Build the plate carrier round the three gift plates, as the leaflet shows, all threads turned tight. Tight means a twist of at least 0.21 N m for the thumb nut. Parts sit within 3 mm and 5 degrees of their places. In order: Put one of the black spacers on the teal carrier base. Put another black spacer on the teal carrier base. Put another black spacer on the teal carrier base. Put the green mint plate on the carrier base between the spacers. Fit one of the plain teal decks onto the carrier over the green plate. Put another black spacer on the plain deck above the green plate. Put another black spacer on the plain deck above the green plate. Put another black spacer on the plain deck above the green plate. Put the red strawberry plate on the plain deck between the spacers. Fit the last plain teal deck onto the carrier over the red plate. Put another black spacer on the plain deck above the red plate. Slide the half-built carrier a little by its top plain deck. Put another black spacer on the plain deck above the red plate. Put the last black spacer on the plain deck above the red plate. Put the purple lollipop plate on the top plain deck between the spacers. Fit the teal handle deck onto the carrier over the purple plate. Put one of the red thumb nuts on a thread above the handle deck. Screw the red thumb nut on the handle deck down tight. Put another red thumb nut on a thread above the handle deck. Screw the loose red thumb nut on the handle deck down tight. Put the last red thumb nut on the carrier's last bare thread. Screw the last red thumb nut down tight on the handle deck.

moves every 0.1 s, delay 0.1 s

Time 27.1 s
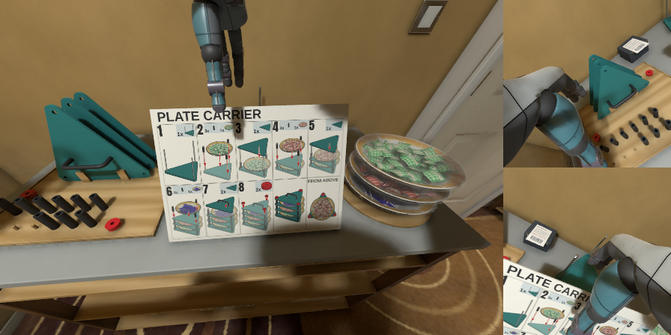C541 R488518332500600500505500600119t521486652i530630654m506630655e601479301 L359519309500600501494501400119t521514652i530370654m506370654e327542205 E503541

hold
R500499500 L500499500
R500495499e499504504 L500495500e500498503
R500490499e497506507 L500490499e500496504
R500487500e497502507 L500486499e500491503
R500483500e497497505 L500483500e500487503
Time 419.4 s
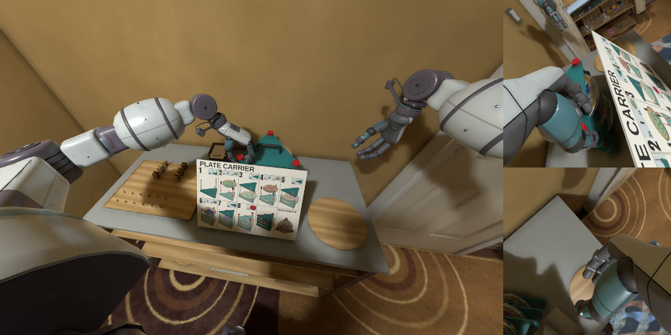C545 R605599376429570491570571505044t522526653i530590654m506590654e648546266 L490613381501600499400501497034t522470653i530414654m506417653e369571324 E522546

L496500510m500497501
L494501512t494496499
L498501515t493496499
L504501516t492495499
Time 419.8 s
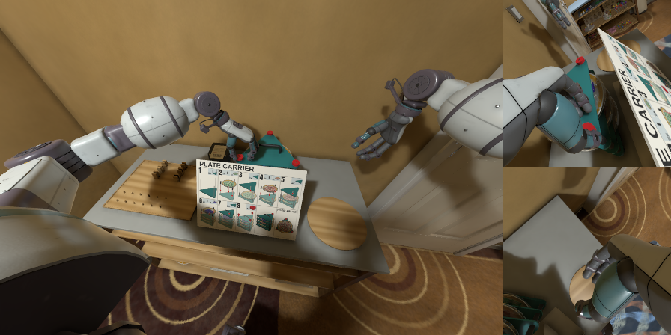C545 R605598376429570491570571505044t522526653i530590654m506590654e648546267 L491613385501600499400501496039t526473654i530414654m506414654e371572327 E522546

L505501514t492493499
L496501509t495491499
L487500505t498491499
L488499501t501495499
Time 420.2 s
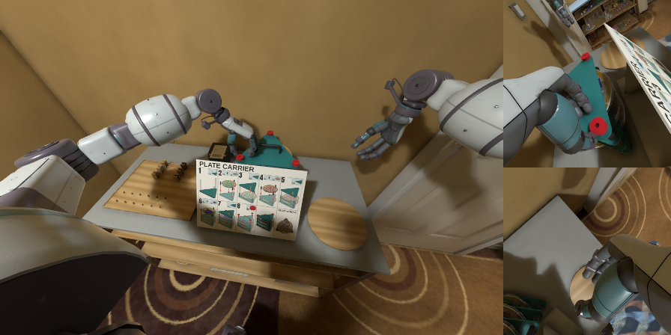C546 R605599376429570491570571504044t522526653i530590654m506590654e647546266 L490613390501600499400501497037t518471653i530414654m506414654e373573327 E522546

Lt503501500
Lt504503500
Lt503504501
hold
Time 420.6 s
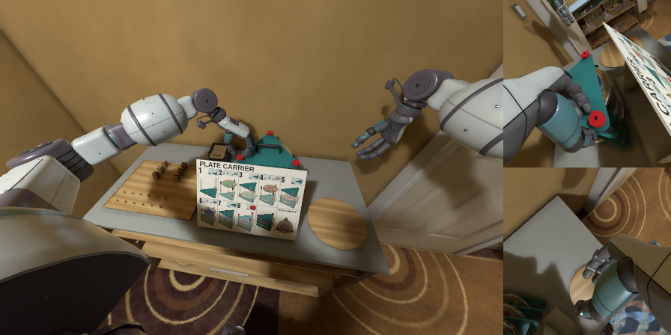C545 R605599376429570491570571505044t522526653i530590654m506590654e648546266 L487613391501600500400501497034t520468653i530414654m506414654e372572327 E522546

hold
L493500502
L484501504501500500500
L488501500
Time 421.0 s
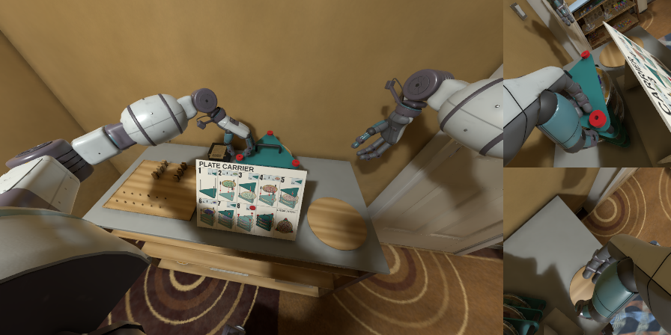C545 R605599376429570491570571505044t522526653i530590654m506590654e647546266 L486613391501600500400501497036t521471653i530414654m506414654e371572326 E522546

L500502494
L506502488i500505500
L504501484i500506500
L501500484
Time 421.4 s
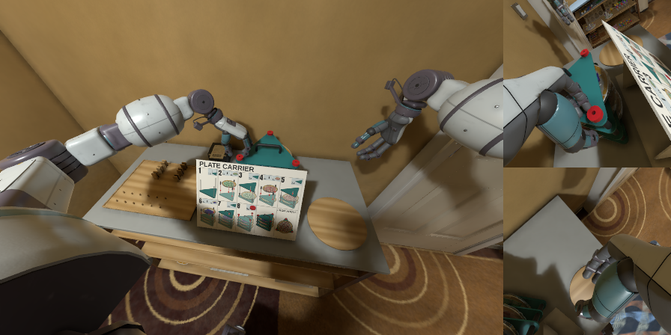C546 R605599376429570491570571504044t522526653i530590654m506590654e648546266 L485614389501600500400501496038t521471653i530411655m506414654e369571324 E522546

L499500484i500506499
L499500485i500506499
L500500485i500505499
L497501485i500501500m501504499
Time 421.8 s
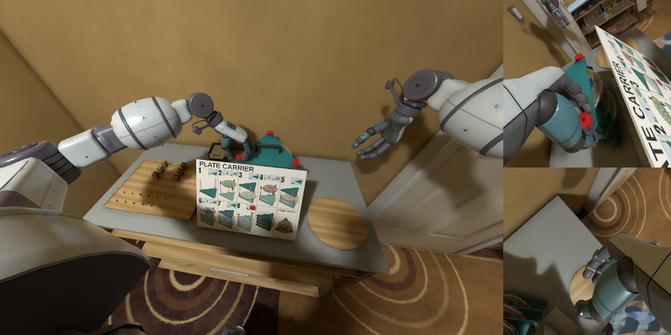C545 R605599376429570491570571505044t522526653i530590654m506590654e648546266 L485613383501600501400501496037t521471653i530416655m505411655e366570322 E522546

L494501485i500498500m501505499
L500500493i500497500m501506499
L512500503m500507498e511503510
L520501509m500506498
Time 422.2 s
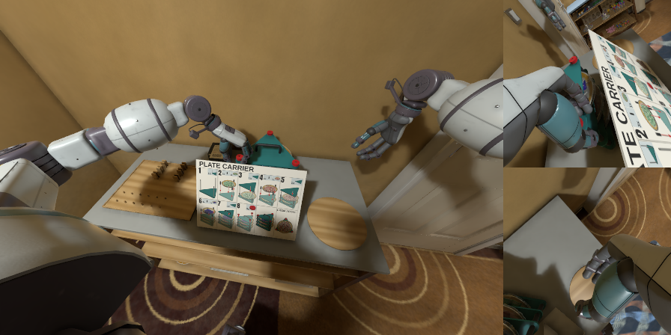C545 R605599376429570491570571505044t522526653i530590654m506590654e648546266 L485613378501600501400501497037t521471653i530415654m506411655e364569320 E522546

L523501511m500501499
L514501511m500498501
L500499510
L494499511t496495499m500498501
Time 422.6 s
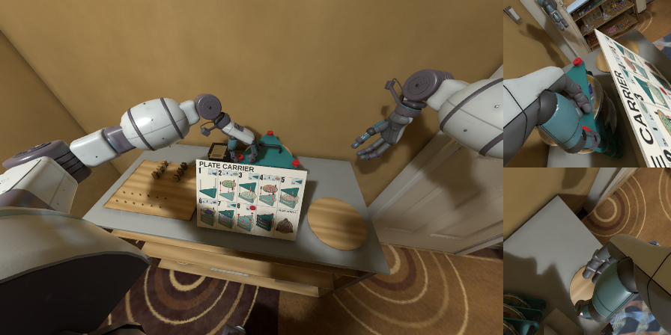C546 R605599376429570491570571504044t522526653i530590654m506590654e647546266 L492614382501600500400501497039t525474654i530414654m506416654e370572325 E522546

L496500514t493494499
L502500515
L507500515t492492498
L501501511t494490498
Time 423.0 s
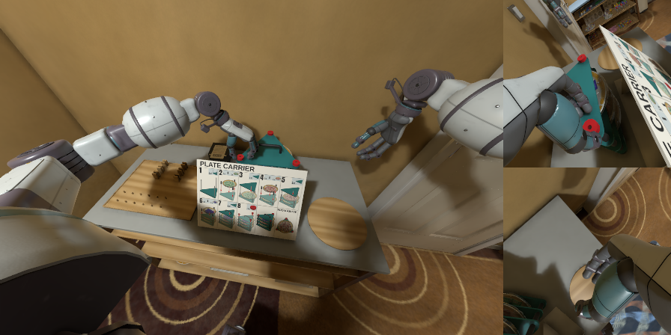C545 R605598376429570491570571505044t522526653i530590654m506590654e648546266 L491614388501600500400501496042t524476654i530414654m506414655e373573327 E522546

L489500507t497489498
L480499504t500492498
L476499504t502500500
L485500500t503504501
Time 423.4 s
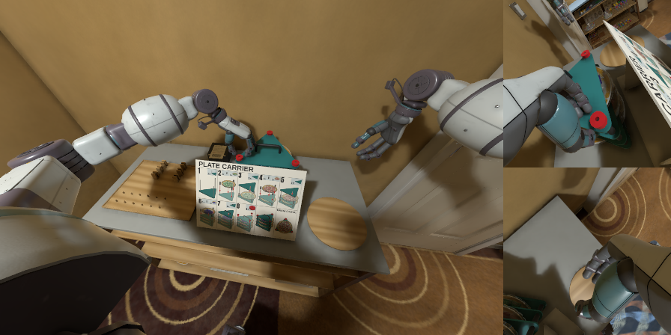C546 R605599376429570491570571504044t522526653i530590654m506590654e647546266 L487614391501600500400501497032t518466652i530414654m506414655e371572326 E522546

L500501494
L506502489t502503501
L505501485i501506500
L501500483
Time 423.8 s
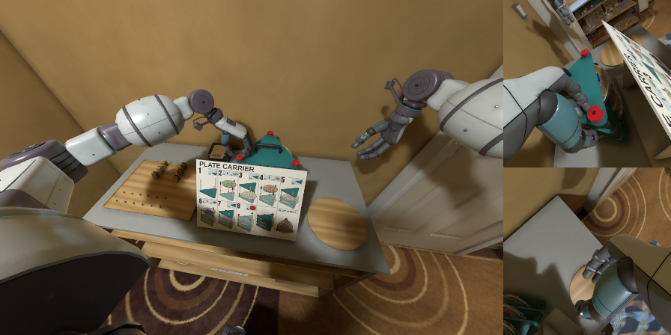C546 R605599376429570491570571504044t522526653i530590654m506590654e648546266 L485614389501600500400501496037t521470653i529411655m506414655e369571324 E522546

L498500483i501506499
L498500485
L500501485
L498501485i499500500m500504499
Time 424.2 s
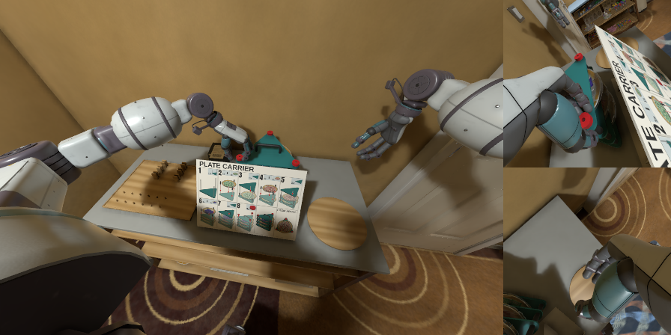C545 R605599376429570491570571505044t522526653i530590654m506590654e648546266 L485614383501600501400501496037t521470653i530416654m506410655e366570322 E522546

L494500485i499498501m500505499
L500500493i500497500m500506498
L511500502i500498500m500507498
L520501509m500506498e519508515
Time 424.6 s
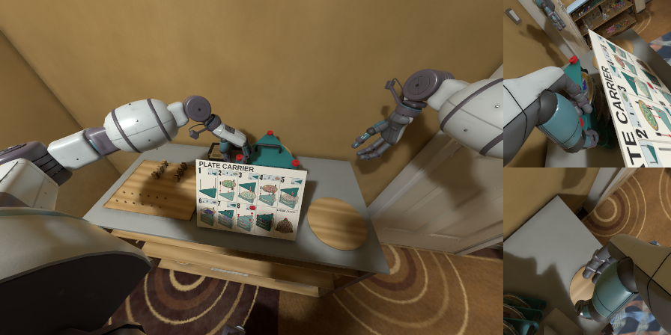C545 R605599376429570491570571505044t522526653i530590654m506590654e648546266 L485614378501600501400501497037t521470653i530415655m506411655e364569320 E522546

L523501512m500501500
L514500512m500498501
L500500509
L494500511t496495499
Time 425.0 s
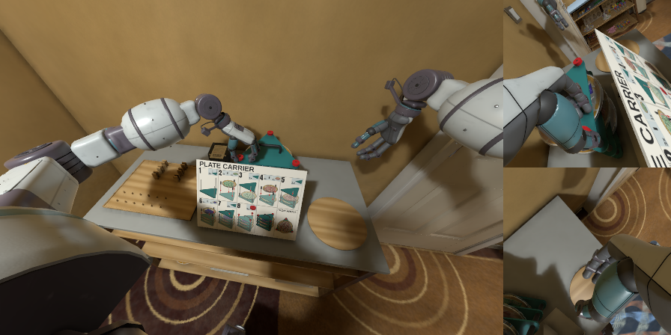C546 R605599376429570491570571504044t522526653i530590654m506590654e647546266 L492614382501600500400501497039t525474654i530414654m506416654e371573326 E522546

L496500514t494494499
L502501515t493494499
L507501515t492492498
L501500512t493490498
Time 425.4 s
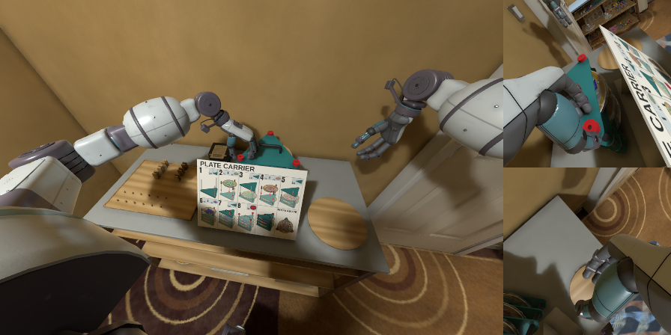C545 R605599376429570491570571505044t522526653i530590654m506590654e648546267 L491614388501600500400501496042t524476654i530414654m506414655e373573327 E522546

L489500507t497489498
L480499504t500492499
L476499503t503500500
L485500500t504504501
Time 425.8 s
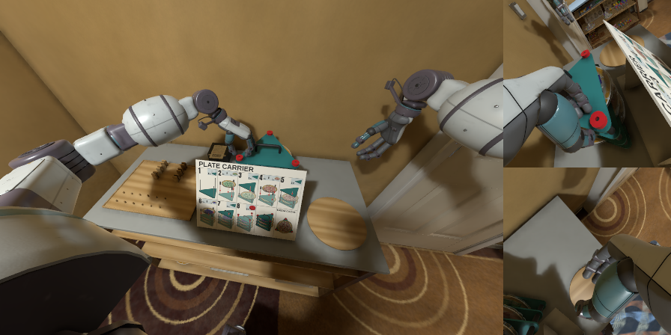C546 R605599376429570491570571504044t522526653i530590654m506590654e647546266 L487614391501600500400501497031t517466652i530414654m505414655e371573326 E522546

L500501495
L506502489i501506499
L505501484i501506499
L501500483t500501500i501506499
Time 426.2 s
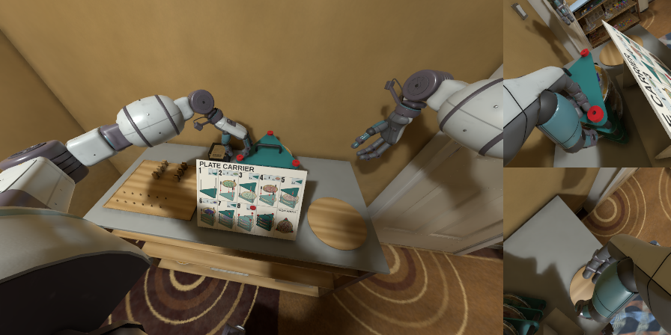C546 R605599376429570491570571504044t522526653i530590654m506590654e647546266 L485614390501600500400501496036t521469653i529411655m506414655e369572324 E522546

L498500484
L498500485i500506499
L500501485
L498501485i500501500
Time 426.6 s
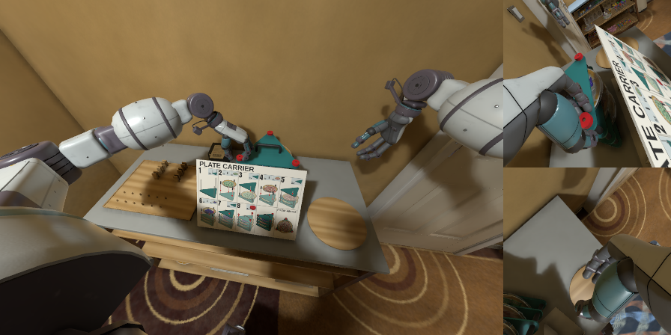C545 R605599376429570491570571505044t522526653i530590654m506590654e648546266 L485614384501600501400501496037t521470653i530415654m505411655e366571322 E522546

L494501485i500498501m501505498
L499500492i500497501m501506498e497495499
L511500502m501507498
L520500510
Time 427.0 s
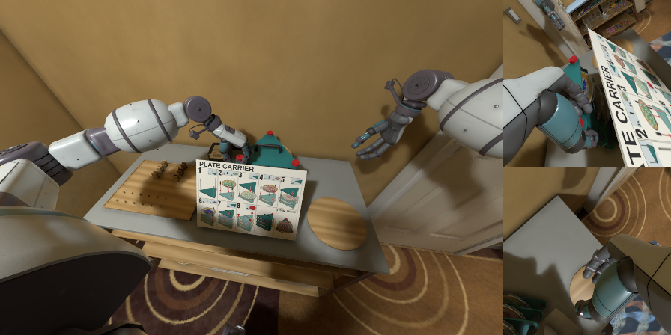C545 R605599376429570491570571505044t522526653i530590654m506590654e647546266 L485614378501600501400501497036t521470653i530415655m506411655e364569320 E522546

L524500512
L514501511500500501500m500499500
L500500509m500498501
L494500511
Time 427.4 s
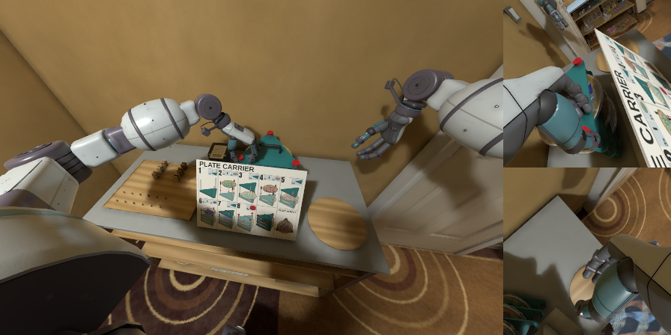C546 R605599376429570491570571504044t522526653i530590654m506590654e647546266 L492614382500600500400500497039t525474654i530414655m506416654e371573326 E522546

L496501514t494495500
L502501516t493494499
L507501515t493492499
L501500511t494490498
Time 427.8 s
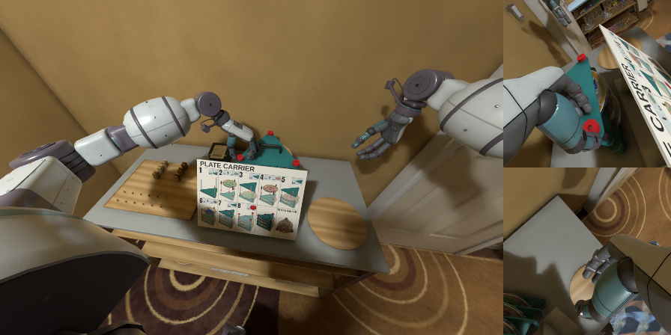C545 R605598376429570491570571505044t522526653i530590654m506590654e648546267 L491614388500600500400500496042t524476654i530414655m506414655e373573327 E522546

L489500507t498489498
L486499503t500492499
L492499500t502500500
Lt503504501
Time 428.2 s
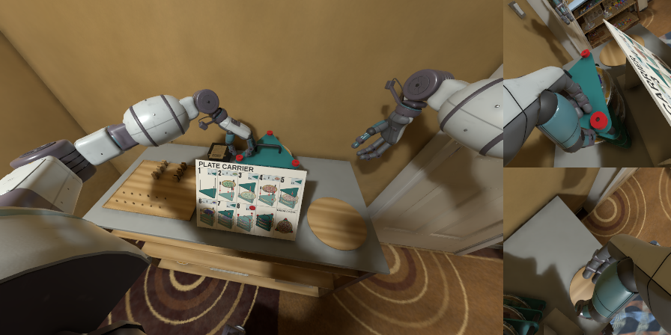C546 R605599376429570491570571504044t522526653i530590654m506590654e647546266 L488614391500600500400500497031t518466652i530414655m506414655e372573327 E522546

hold
hold
hold
L490499501
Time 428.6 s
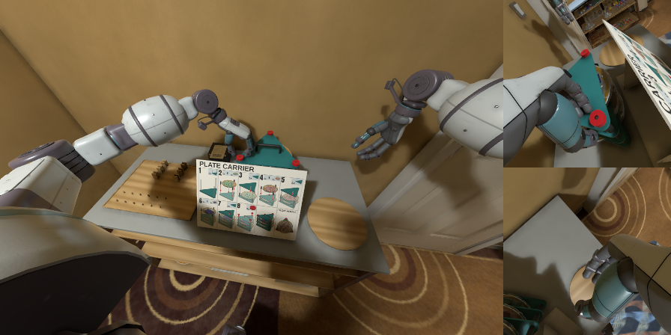C546 R605599376429570491570571504044t522526653i530590654m506590654e648546266 L487614391500600500400500497035t521469653i530414655m506414655e372573326 E522546

L482499502
L489500498499500499500
L502501492
L506501487i500506499
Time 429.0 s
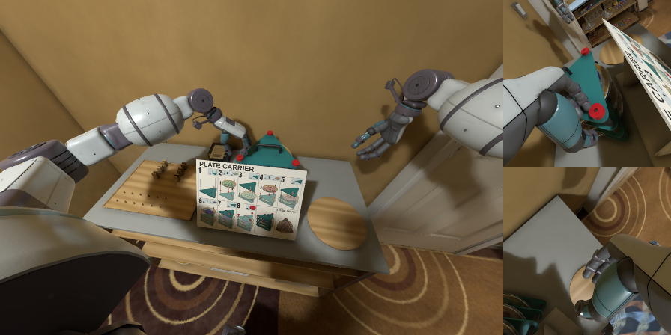C545 R605599376429570491570571505044t522526653i530590654m506590654e648546266 L484614391501600500400501496038t521470653i530409656m506414655e369572325 E522546

L504501484i500507499
L500501483i500507499
L498500484
L499500485i501506499
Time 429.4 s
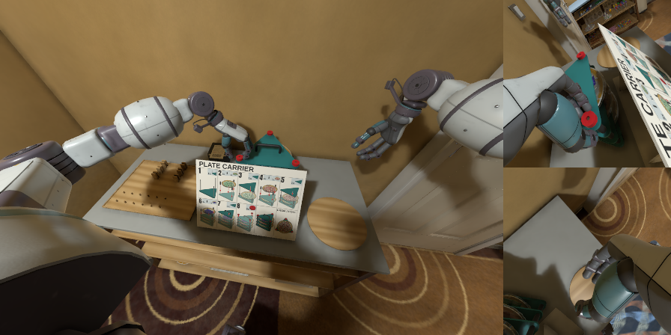C546 R605599376429570491570571504044t522526653i530590654m506590654e647546266 L485614385501600500400501496036t521470653i529412655m506414655e367571323 E522546

L499501485m500503499
L496501485i500499500e490491494
L494500487i500497500m500505498e491491494
L503500496m500506498
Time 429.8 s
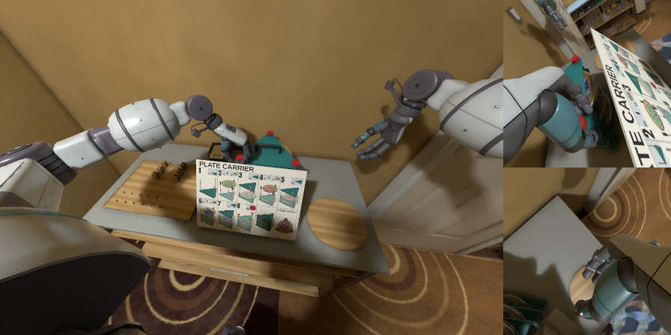C546 R605599376429570491570571504044t522526653i530590654m506590654e647546266 L485614379501600500400501497036t521470653i530417654m506410656e364569320 E522546

L515499506i500498500m500506498
L522501511m500505499
L521501511m500500501
L504500506m500498501
